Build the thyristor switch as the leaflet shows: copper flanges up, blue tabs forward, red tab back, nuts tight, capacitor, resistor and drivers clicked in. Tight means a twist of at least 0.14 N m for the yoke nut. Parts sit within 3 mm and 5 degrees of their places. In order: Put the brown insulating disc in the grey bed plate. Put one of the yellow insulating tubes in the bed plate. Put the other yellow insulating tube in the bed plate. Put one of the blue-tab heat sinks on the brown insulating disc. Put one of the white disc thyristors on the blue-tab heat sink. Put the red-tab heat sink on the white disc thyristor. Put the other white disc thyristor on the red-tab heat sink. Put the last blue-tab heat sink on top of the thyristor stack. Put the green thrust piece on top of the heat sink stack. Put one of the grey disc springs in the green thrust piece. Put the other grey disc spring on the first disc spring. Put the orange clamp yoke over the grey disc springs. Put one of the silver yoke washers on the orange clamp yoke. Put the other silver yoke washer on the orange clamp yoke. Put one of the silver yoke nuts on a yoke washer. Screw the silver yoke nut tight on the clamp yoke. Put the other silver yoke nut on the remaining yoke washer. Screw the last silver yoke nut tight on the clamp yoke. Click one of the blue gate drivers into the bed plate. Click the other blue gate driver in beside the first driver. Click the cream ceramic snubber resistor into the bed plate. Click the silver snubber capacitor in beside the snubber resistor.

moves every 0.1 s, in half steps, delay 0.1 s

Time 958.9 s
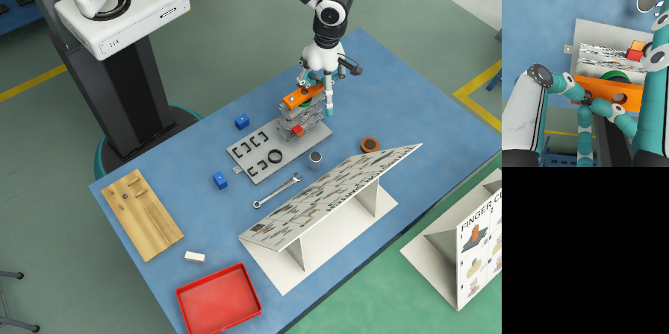C561 R543707433500600500400500509015t500485632i608465634m509513632r491512632l392465633e457599464

R496498502498414499500i504499496
R496498502500400500500m501500500
R497498500500398500500i503499497
R498498499501398498500l499500499
R497496500501396498500
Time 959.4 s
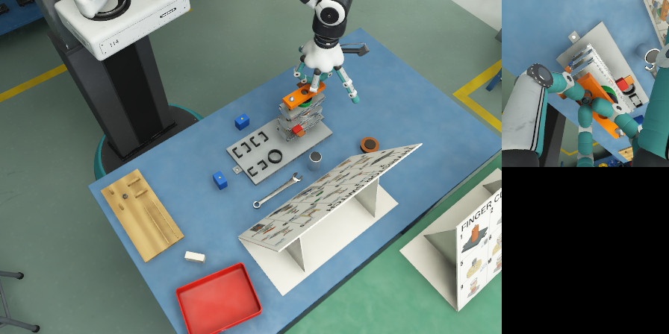C561 R543707433500600500431500427016t500484633i612464630m510513633r491513632l388463630e457599464

R497496500500396500500
R497498500500398500500
R497500500500398500500
R496498499500396500500
R497498500500396500500
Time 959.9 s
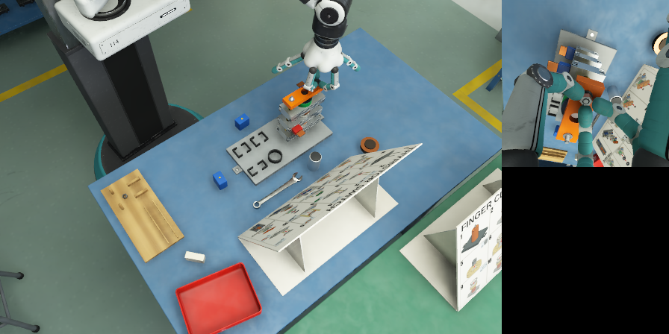C561 R543707433500600500524500403016t500484633i612464629m510513633r491513632l387463629e457599464

R497496500500398500500
R497498500500398500500
R497498500500396500500
R497498500500396500500
R497496500500398500500
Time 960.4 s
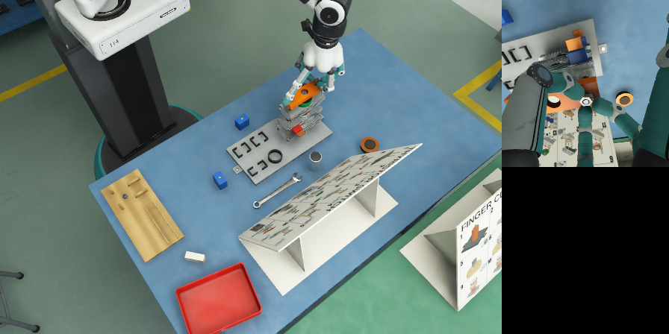C561 R543707433500600500594500466016t500484633i612464629m510513633r491513632l387463629e457599464

R497496500500398500500
R497498500500398500500
R497498500500396500500
R497498500500396500500
R497498500500398500500
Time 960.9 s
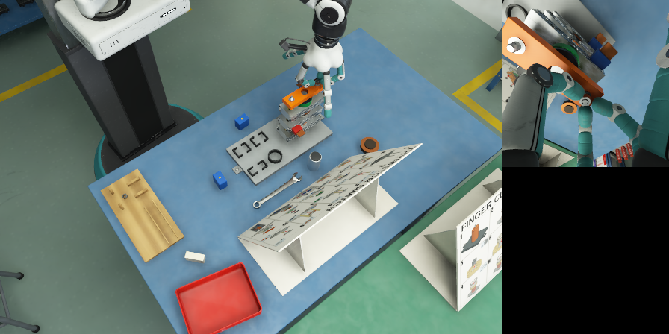C561 R543707433500600500580500560016t500484633i612464629m510513633r491513632l387463629e457599464

R497498500500398500500
R497498500500396500500
R497498500500396500500
R497496500500398500500
R496496499501398498500
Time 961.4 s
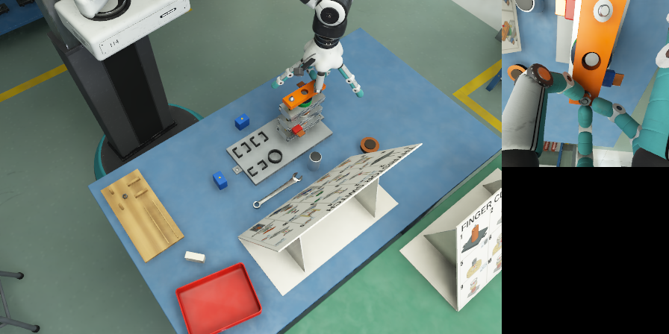C561 R543707433500600500503500600016t500484633i612464629m510513633r491513632l387463629e457599464

R496498499501396498500
R497498500500396500500
R497498500500400500500
R497498500500430500500
R497498500498470499500
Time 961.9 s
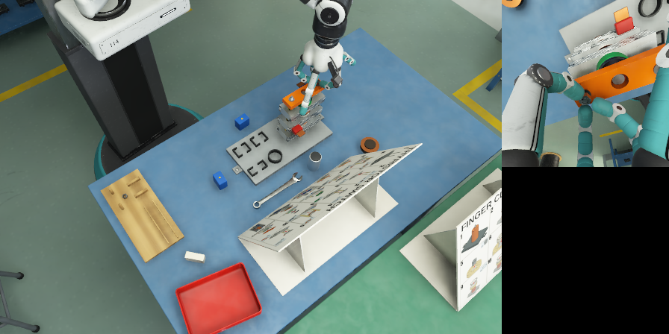C561 R543707433499600500418499558016t500484633i612464629m510513633r491513632l387463629e457599464

hold
Rt500501500m499500500
Rt500505500m497497500r502497500
Rm497496500r503496500
Rt500500499m497496500
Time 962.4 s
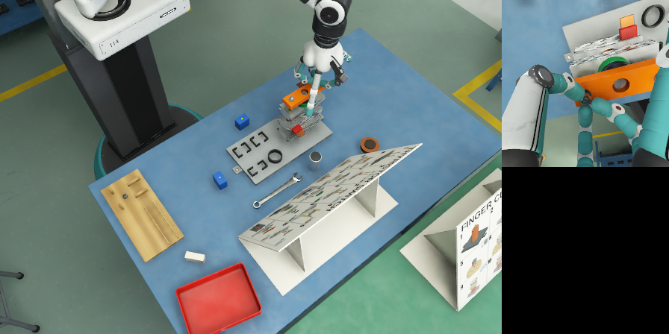C561 R543707433500600499417500555011t500486634i612464629m508511633r492511633l387463629e457599464

R496498499t500499499m500499500r503496500
Rt500503498i499500501m499498498r501499499l501500501
R497498500500502500500t500505498i496501504l505501504
R497498500500532500500i494502505l506502505
R497498500500574500500l506502505
R496498499501596498500t500503499r501499498l505502504
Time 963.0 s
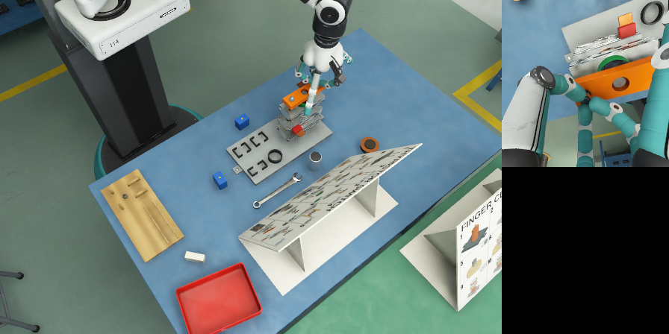C561 R543707433500600500423500564009t500487633i610464632m508510633r493510633l391464632e457599464

R496498499501602498500i496501503r501498498l504501503
R497498500500604500500l504501503
R497500500500604500500
R497500500500602500500
R497498500500602500500
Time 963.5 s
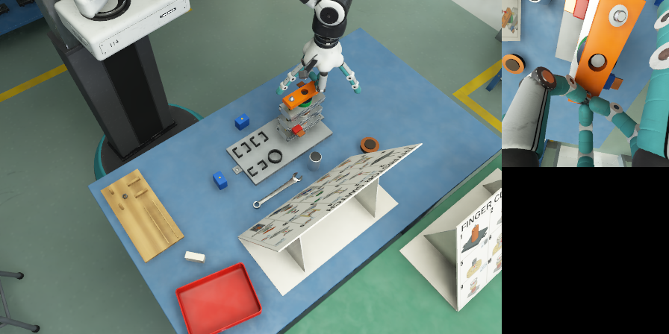C561 R543707433500600500518500598009t500488633i604466637m508510632r493511633l397466637e457599464

R497500500500604500500
R497500500500604500500
R497498500500602500500
R497498500500602500500i499501501m498500499r500497498
R497500500500604500500
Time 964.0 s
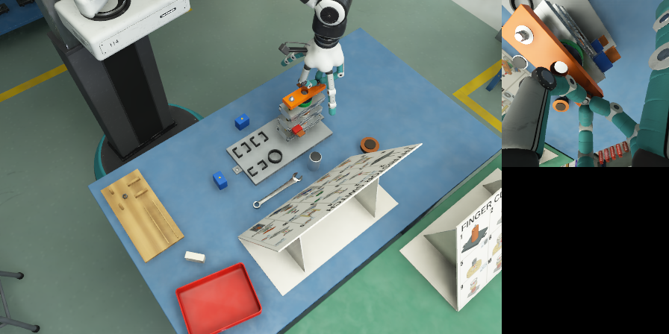C561 R543707433500600500592500539009t500488633i603466637m508510632r493511633l397466637e457599464

R496500499501604498500
R496498499501602498500
R496498499500602500500
R497500500500604500500
R497500500500604500500
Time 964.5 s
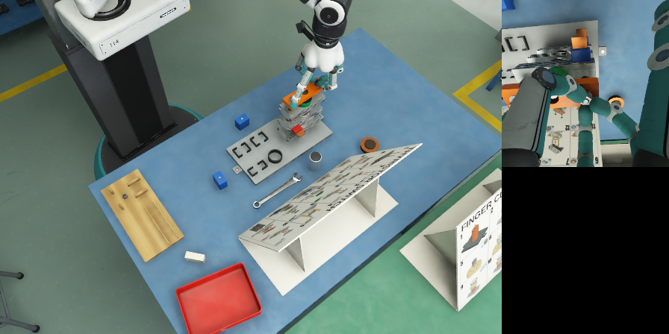C561 R543707433500600500583500445009t500488633i602467638m508510632r492511632l397466637e457599464

R496500499500604500500
R496500499500602500500
R496500499500602500500
R496500499500604500500
R496500499500604500500
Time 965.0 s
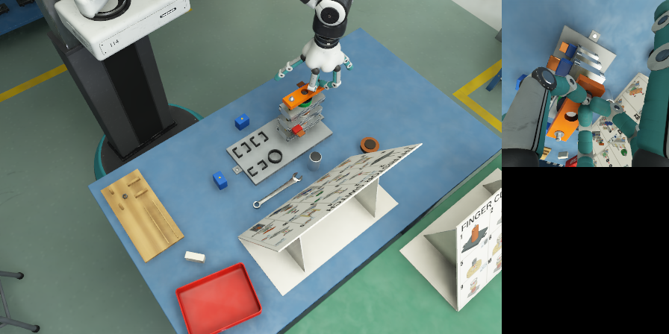C561 R543707433500600500499500400009t500488633i602467638m508510632r492510632l397466637e457599464

R496500499500602500500
R496500499498602499500
R496500499498604499500
R497500500501604498500
R497500500501604498500
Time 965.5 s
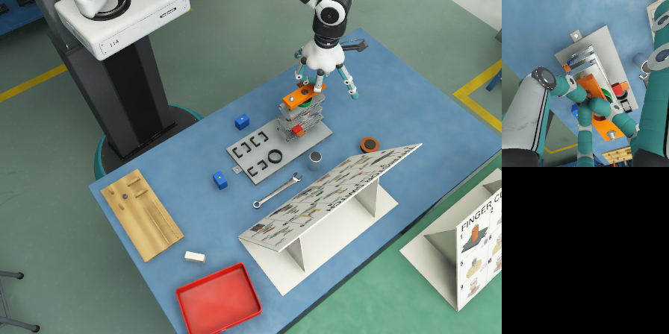C561 R543707433500600500422500438009t500488633i602467638m508510632r492510632l397466637e457599464

R496500499500604500500
R496500499500586500500
R497500500500546500500
Rt500501499r501499499
Rt500501500m499500500r501500500
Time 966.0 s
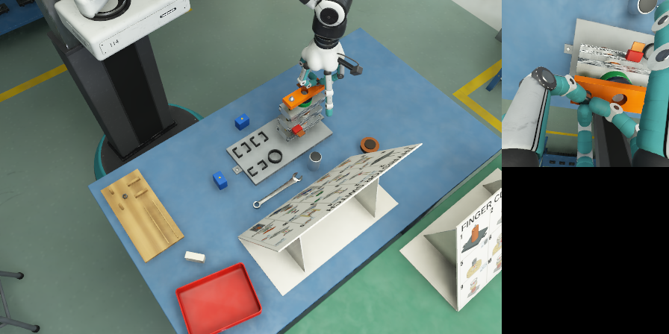C561 R543707433500600500401500512009t500488633i602467638m508510632r492510632l397466637e457599464

Rt500499500m501500500r500501500
Rm501501500r499501500
Rt500498500r499501500
Rm501502500r499502500
Rt500497500m501502500r498502500
Rm501502500
Ri501500499m500501500r500501500l499500499
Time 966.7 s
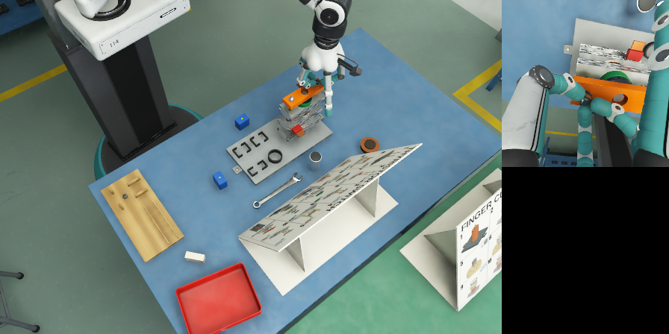C561 R543707433500600500401500513015t500485633i602467638m509512632r490512632l397466637e457599464

Ri506498496r501500501l494498496
Ri508497494l492498494
Ri508497493l493498494
Rl496499496
R496496499500484500500i503499497m500500501l498499498
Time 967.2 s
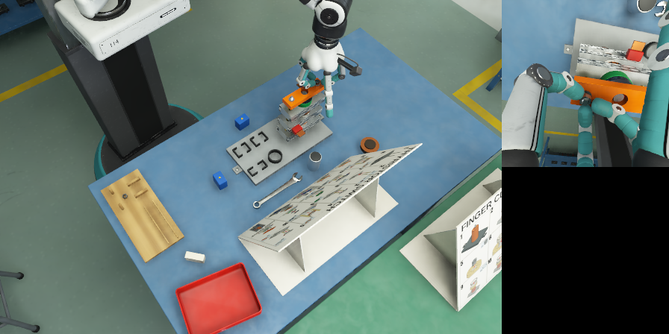C561 R543707433500600500401500513016t500484633i609465633m509513632r491513633l392465634e457599464

R496496499500444500500i502499498l498499498
R497498500500410500500r500501500
R497498500500398500500i504499496l496499496
R497498500500396500500l494498494
R497498500500396500500l495498495
